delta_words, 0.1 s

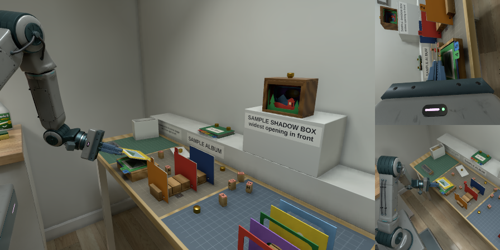R -263 311 783, 94 34 6, -31 92 -23, 1. Base. Camera 408, 0 26 96, 100 2 0

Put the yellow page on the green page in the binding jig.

R left 2 down 16 near 2 tipaway 3 tipright 4 close 1 B500500500
